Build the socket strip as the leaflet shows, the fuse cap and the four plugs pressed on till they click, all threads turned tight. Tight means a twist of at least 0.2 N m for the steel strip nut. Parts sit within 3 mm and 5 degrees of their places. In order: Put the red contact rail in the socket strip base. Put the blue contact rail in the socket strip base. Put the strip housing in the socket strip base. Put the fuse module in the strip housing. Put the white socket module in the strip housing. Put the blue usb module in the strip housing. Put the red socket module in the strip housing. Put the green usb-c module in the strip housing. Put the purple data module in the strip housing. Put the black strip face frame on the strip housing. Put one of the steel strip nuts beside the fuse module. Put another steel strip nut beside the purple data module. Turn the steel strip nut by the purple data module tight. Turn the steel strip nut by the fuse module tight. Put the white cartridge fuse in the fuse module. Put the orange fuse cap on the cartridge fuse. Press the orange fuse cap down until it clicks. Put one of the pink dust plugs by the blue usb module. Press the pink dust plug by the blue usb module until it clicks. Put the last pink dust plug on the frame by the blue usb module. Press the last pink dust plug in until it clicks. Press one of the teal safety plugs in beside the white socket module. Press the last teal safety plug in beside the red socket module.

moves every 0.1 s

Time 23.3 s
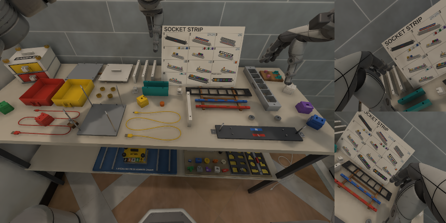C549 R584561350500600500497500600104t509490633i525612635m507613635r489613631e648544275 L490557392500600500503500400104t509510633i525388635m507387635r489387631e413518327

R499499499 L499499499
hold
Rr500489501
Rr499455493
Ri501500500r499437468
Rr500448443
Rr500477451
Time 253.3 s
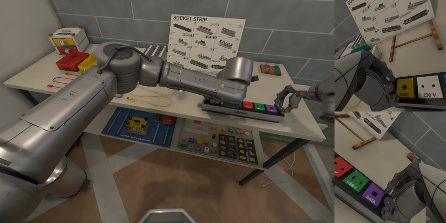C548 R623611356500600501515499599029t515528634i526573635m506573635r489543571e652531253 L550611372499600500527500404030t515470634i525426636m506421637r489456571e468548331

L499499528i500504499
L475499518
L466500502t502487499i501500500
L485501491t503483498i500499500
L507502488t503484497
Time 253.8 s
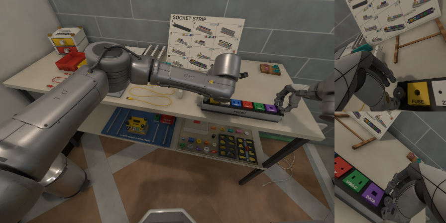C548 R623611356501600501515499599029t515528634i526573635m506573635r489543571e652532252 L543611375500600500526500404031t514474635i526428635m507427635r489456571e461550333

L513501490t502487497
hold
hold
L498499500
Rm501498500 Lt500500501i500501500m500502500
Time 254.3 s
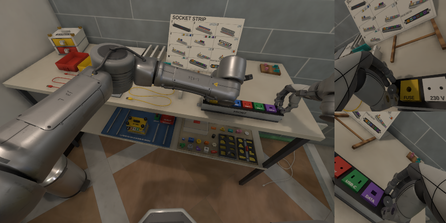C548 R622612356500600501515499599029t515528634i526573635m506573635r489543571e651531253 L545612374500600500526500404025t516468633i525427635m507427635r489456571e464550332

Rt501504500i500496500m501495500 Lt499503501i500504500m500505500
Rm500495500 Lm500505500
Ri500496500m500495500 Lt500502500i500504500m500505500
Rt500498500i500496500m500495500 Li500504500m500505500
Ri500496500m500495500 Li500504500m500502500
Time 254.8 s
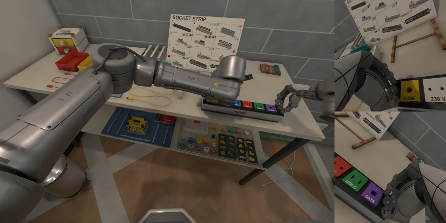C548 R623612356501600501515499599022t515529634i526567635m507566636r489543571e651531252 L545612374500600500526500404022t515472634i525433635m507434636r489456571e464550332

Ri500496500m500500499 Li500504500m500500499
Ri500496500m500501499 Li500504500
Ri500496500 Li500504500
Rt500501500i500501500 Lt501492499i500503499m500504499
Rt501516496i499493497m499492497r500500498 Lt502481495i498508497m500509497r500500497
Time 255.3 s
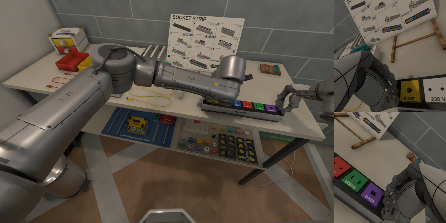C548 R623612356500600501515499599022t515528634i526564636m507567635r489543571e651531252 L545612374500600500526500404020t515471634i526436636m507433635r489456571e463550332

Rt503531489i497486494m499485493r500500497 Lt503472490i497512494m499514494
R499499499500501500500t503531488i497485494m499485493r500500497 L499498499500501500500t503472490i497513495m499514494r500500497
R499499499500507500500t502527490m499487494r500500497 L499498499500507500500t503472490i498515494m499515493r500500497e497496501
R499498499500513500500t503531488i498484494m499485493r500500497 L499498499500513500500t502473490r500500497
R500499499500515500500t502526491i498487495m499486494r500500497 L498498499500515500500t502473490r500500497
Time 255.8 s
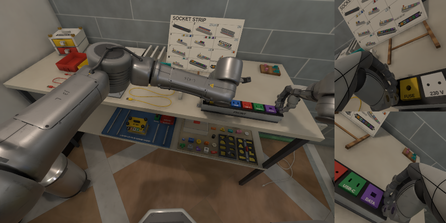C548 R622613356500600500525500597016t516532633i525562634m506565634r489543567e651534253 L545613374499600500516500401016t516468634i526438635m506435635r489456566e461550333

R500499498500516500500t502526491r500501497 L498498499500516500500t503468487i497515494m500516492r500499497
R499498498500516499500t502529489i497488495m500485493r500501497 L498498499500516499500t503465485i496517493m500518491r500499497
R499499499500515499500t503532487i497485494m500483492r500501497 L498498499500515499500t504461482i496519492m499520490r500499497
R499499499500509500500t503535485i496483493m500481491r500501497 L498498499500510500500t504461482r500499498
Rt503537483i496483492m499480490 Lt504462482i495519492
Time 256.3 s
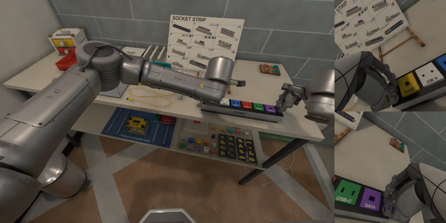C548 R622613356500600501549499587015t516532633i526562635m509566635r489545561e652539257 L545613373499600500490500400012t516467633i527441634m502435635r489455561e454550334

Rt503537484r500501499 Lt504463482i495515493m503520489r500498499
Rt504537483r500502499 Lt503463483m503521489
Rt502529489i496488496m494483492r500501499 Lt502471489i497512495m501517492r500500499
Rt501510497i498496499m497494498r500499500 Lt501489497i498503499m492509497r500501500
Rt500499500i500501500m501500500 Lt500499499i499499500m491502499r500501501
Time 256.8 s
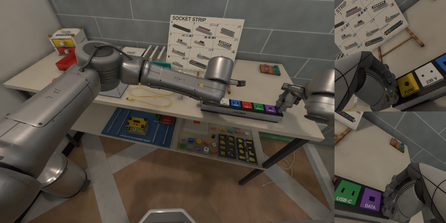C548 R622613356500600500549499587017t515531634i527562635m510567636r489546560e651539257 L545613373500600500490500401015t516467634i527440634m506433636r489454560e454550334

Rm503500500 Lt500500499i499499500m495501500
Ri500501500m501500500 Li499499500
Rt500499500m500500499 Lt500499500i499499500m499500500
Rt500498500i500503500m500502499 Lt500502500i499498499m499498499
Rt499495500i500508500m499506499r500499503 Lt499504500i500493499m501494499r500501503
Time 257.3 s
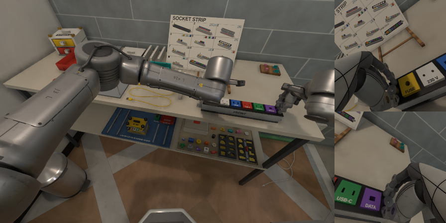C548 R622613356500600500549500587023t515529634i527565635m512570635r489545561e652539257 L545613374499600500490500401021t515471633i526435635m502432635r489454561e454550334

Rt500497500i500509500m497506500r500499506 Li499491500m503495500r500501506
Rt500500501i499506500m496503500r500498507 Lt500502501i499492501r500501506
Rm496499500r500499506 Lt500500501i500497501m503499500r500501506
Rt500502500r500500505 Lt500498501r500501504
R499498499500499500500i499500501 L499499499500498500500i500501500r500501503
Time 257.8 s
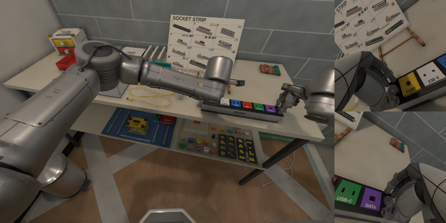C548 R623613356500600500549500587029t515528634i526573635m507573635r489543570e652539257 L545613374499600500491500400029t515472634i526427635m506428635r489456570e454550334

R499498499500490500500 L499499499500490500500e511500498
R499498499500481500500 L499499499501481500500
R500499498500477500500 L500498499501477500500
R500498499500478500500 L500498499500478500500
R499498499501486500500 L499499498500486500500
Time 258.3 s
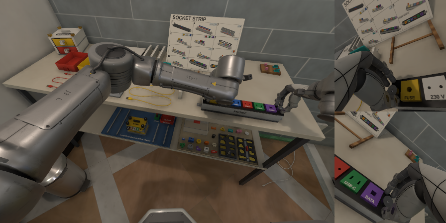C548 R622612356501600500517500599028t515528634i525573636m507573635r489543571e651532253 L545612374500600500525500403028t515471635i526427635m506427635r489457571e462550333

hold
hold
R499498499500500500500
hold
hold
Lt500497500i500501500m500501500
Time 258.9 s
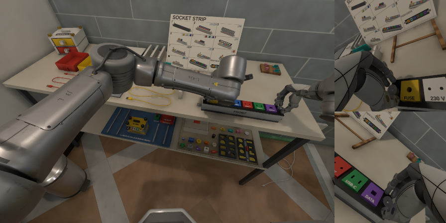C548 R623612356500600500515500599028t515528634i525573636m507573635r489543571e651531252 L545612374500600500526500404028t515471635i526427635m506427635r489457571e463550332

L499499499t501494500i500504500m500504500
Li500504500m500504500
Lt500499499i500504500m500504500
Lt500500499i500504500m500504500
Li500504500m501500500
Li500505500m500499500
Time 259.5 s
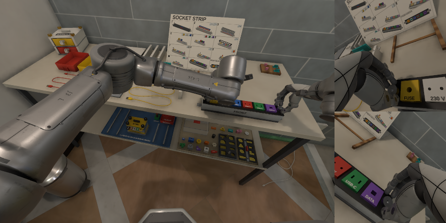C548 R623612356500600500515500599028t515528634i525573636m507573635r489543571e651531252 L545612374500600500526500404021t515470634i526434635m507432635r489457571e463550332

Li500503500
Lt501485496i499506498m499508497r500500499
Lt502475492i498510496m500513495r500500497
L499499499500501500500t502481494i498508496m500509496
L499499499500507500500t502478493i498510496m500510496r500500497e497496501
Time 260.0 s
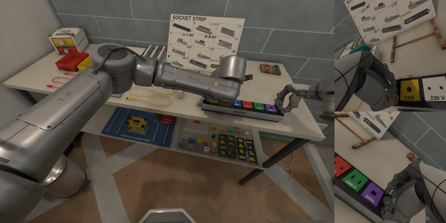C548 R623612356500600500515500599028t515528634i525573636m507573635r489543571e651531252 L545612374500600500524500403017t516467634i526436635m507433635r489457568e463550332

L499499499500513500500t502474490i498512495m499512495r500500497
L499498499500515500500t503472489i498513495r500500497
L499498500500516500500t503468487i497514494m499515493r500500497
L498499500500516499500t504466485i496516493m500517492r500499497
L498499500500515499500t504462482i496517493m500519491r500499497
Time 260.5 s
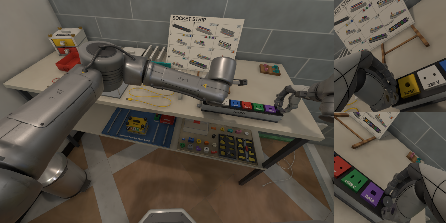C548 R623612356500600500515500599028t515528634i525573636m507573635r489543571e651532253 L545613374500600500496500400015t516466633i524437634m506434635r489456563e456550334

L497498500500510500500t504462482
Lt504462482r500499498
Lt504463482i499519492
Lt504463482r500499499
Lt502471489i498514495m500514494
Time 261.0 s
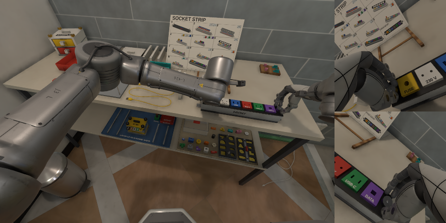C548 R622612356500600500515500599028t515528634i525573636m507573635r489543571e651532253 L545613373500600500490500400013t516465633i527440634m506433635r489455561e454550334

Lt500490497i498502499m500505498
Lt500501500i497496501m500501500r500501500
Lt500501500i498496501m500500499
Lt500501500
L497499500i499499500m500499500
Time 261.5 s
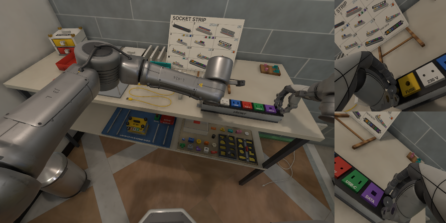C548 R622612356500600500515500599028t515528634i525573636m507573635r489543571e651532253 L545612374500600500490500401020t515470634i524434635m506433634r489455561e454550334

Lt500501499i499497499m500497500
Lt500502499i499496499m500496500
Li500496500m500497500
Li500498500
hold
hold
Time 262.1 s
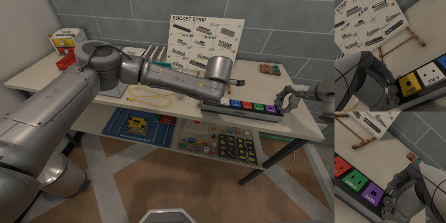C548 R623612356500600500515500599028t515528634i525573636m507573635r489543571e651532252 L545613374499600500490500401027t515472633i523430634m506429635r489456561e454550334

L499499499500498500500
L499499499500490500500
L499499499500481500500t500499500e519500496
L500499498501477500500
L500498498501478500500t500500501i501499501r500500504
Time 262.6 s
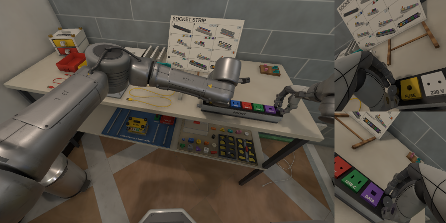C548 R623613356501600500515500599028t515528634i525573636m507573635r489543571e651532253 L545613374500600500514500401026t515472633i523430634m506429635r489456561e460551333

L499499498500486500500t500500501r500501505
Li502499501m501499501r500501506
Li501499500r500501506
Li501499500m501499500
L500497499r500500503
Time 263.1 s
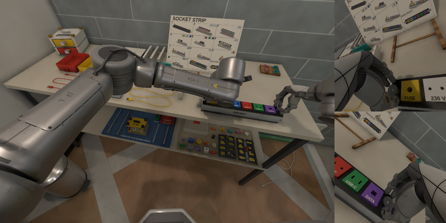C548 R623613356500600500515500599028t515528634i525573636m507573635r489543571e651532253 L545613374500600500526500404028t515472634i525428635m507428635r489457570e463551332

L500488499
L499478499
L499475499
L499478499e502487500
L499486499e503491499
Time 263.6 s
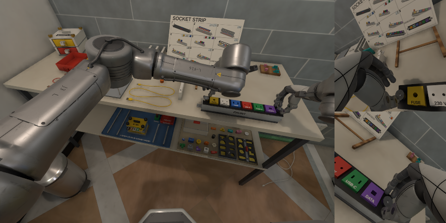C548 R623613356500600500515500599028t515528634i525573636m507573635r489543571e651532253 L545603374500600500526500404028t515472634i525428635m507427635r489457571e463546333

Le503498499
hold
hold
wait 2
Lt500501501i500497501
Lt499509502i499488503m499508496
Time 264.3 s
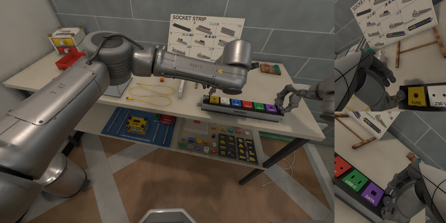C548 R623611356500600500515500599028t515528634i525573636m507573635r489543571e651531252 L545601374500600500526500404029t515472634i525427636m507427635r489457571e463543332

Lt496522502i496474502m499520476
Lt495532499i496468498m499522460
Lt496528497i493474496m499513458
Li494486497m501505475
Lt499507498m501503489
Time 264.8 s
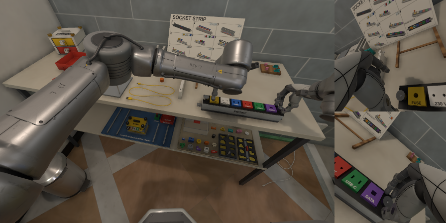C548 R623611356500600500515500599028t515528634i525573636m507573635r489543571e651531252 L545601374500600500526500404071t509508634i518388635m506452587r489457571e463543332

Lm501501494
hold
Lt500499501i499503501
R499492499 L499492499t501493501i499507501m500500499
R499482499 L499481499t502490501i500510501
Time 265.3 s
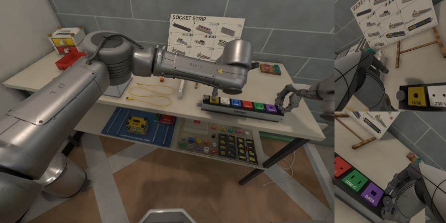C548 R623611356500600500515500599028t515528634i525573636m507573635r489543571e651531252 L545601374500600500526500404072t509510633i516390635m507453581r489457571e463543332

R499476498 L498471498t501490500i500510500
R498476498 L498465498i500510500
R499483499 L491465501500501500500t501496499i500510500e495480500
R499492499 L478469504500502500500t501494500i500510500e481481503
L464478508500503500500t502491500i500510500e467488505
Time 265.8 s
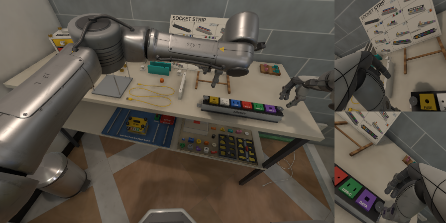C548 R623602356500600500515500599028t515528634i525573636m507573635r489543571e650526251 L541584375500600500525500403049t511496634i516409636m507453580r489457571e458534333

L452491511500504500500t502489500i500511500e454495505
L447497512500504500500t502489500i500511500
L447498511500504500500t502490500i500511499
L447499511500505500500t502491500i500506499
L447499511500505500500t501492500i500505500
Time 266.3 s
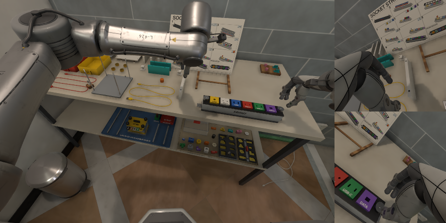C548 R623602356500600500515500599028t515528634i525573636m507573635r489543571e650525250 L514581381500600501516501401025t514480634i516425635m507453580r489457571e430533334

L447499512499504501500t501492500i500503500e453501492
L447499512499504501500t501492500i500504500e454499489
L447499512500505500500t500496499i500506499m500500499e456501487
L447499511500505500500t501484495i502520494m500500497r500499498e455502484
L447498511500505500500t500500501i499500500m500500501r500500501e459502483
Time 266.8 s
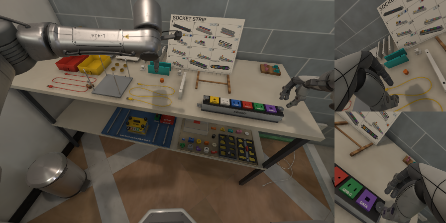C548 R623602356500600500515500599028t515528634i525573636m507573635r489543571e650525250 L485581388500600500507500400007t516468633i517436634m507453579r489457570e403534327

L447499512500504500500t500496500i501502500m500500501r500500501e462503482
L447499512500504500500t501486496i502511496m500500498r500500498e463503480
L447499512500505500500t499503501i499494502m500500501r500500501e466501479
L447499511500505500500i498489503m500500501r500500501
L447499511500504500500t498511503
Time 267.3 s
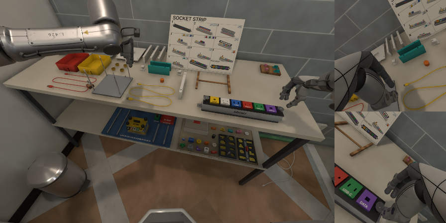C548 R623602356500600500515500599028t515528634i525573636m507573635r489543571e650525250 L459581395500600500499500400001t517462633i518437634m507453580r489457571e383534315

L447499512500504500500
L447499512500504500500
L447499511501504500500e481499482
L447499511501505500500e484498484
L447499512500505500500e487499486
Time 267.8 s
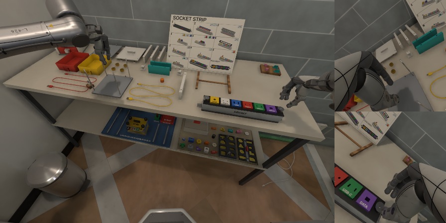C548 R623602356500600500515500599028t515528634i525573636m507573635r489543571e651525250 L430581402499600500490500400012t515470634i516430636m507453580r489457571e371534304

L447499512500504500500
L447499511501504500500
L447499511501505500500
L449502511500504500500
L453506511500504500500
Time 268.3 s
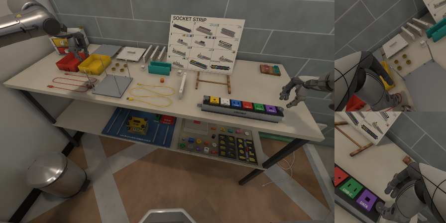C548 R623602356500600500515500599028t515528634i525573636m507573635r489543571e651525251 L398582409500600500481500402012t515470634i516430636m507453580r489457571e367536300

L466513508
L481522503501501501500
L493526500501501501500e500510501
L498527499
L500527499
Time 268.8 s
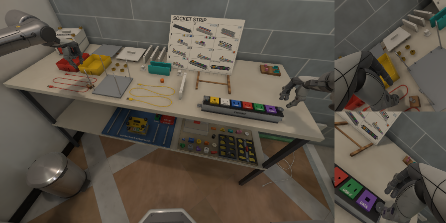C548 R623602356500600500515500599028t515528634i525573636m507573635r489543571e651525250 L388593412500600501477501403012t515470634i516430636m507453580r489457571e367541300

L500527499
L500525499
R500499499 L500522499
L500514499
L500505498
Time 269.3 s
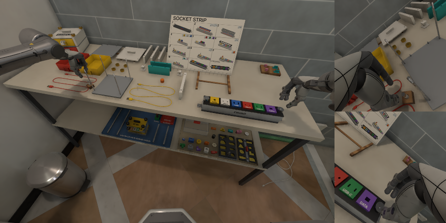C548 R623602356500600500515500599028t515528634i525573636m507573635r489543571e651526250 L388607412500600501477501403012t515470634i516430636m507453580r489457571e367547300

hold
hold
L500500499
L500507499
L500515498499500500500
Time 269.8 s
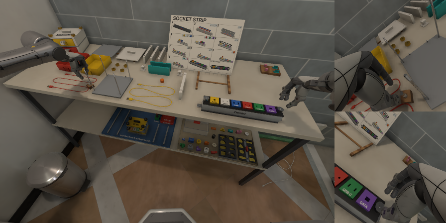C548 R623602356500600500515500599028t515528634i525573636m507573635r489543571e651526251 L388609412500600500477500403012t515470634i516430636m507453580r489457571e366548301

L500519498
L500520498e503509503
L500517498e503506503
L500512499
L499507498500499499500
